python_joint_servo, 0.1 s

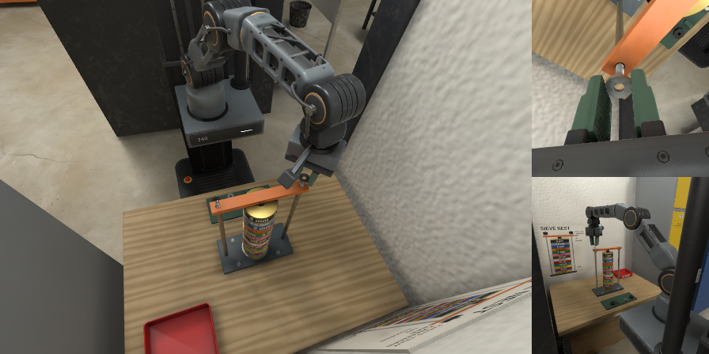R joints -13 37 54 0 89 57, 600 125 381, 0 -1 -100, -69 -72 0, 21. Torso joints 486. Base. Camera 852 -89 807, -52 25 -82, 33 94 8
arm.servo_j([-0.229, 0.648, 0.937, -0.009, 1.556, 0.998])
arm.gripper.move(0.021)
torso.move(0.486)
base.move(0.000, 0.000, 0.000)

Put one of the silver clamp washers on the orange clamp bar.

arm.servo_j([-0.229, 0.643, 0.972, -0.008, 1.526, 0.998])
arm.gripper.move(0.000)
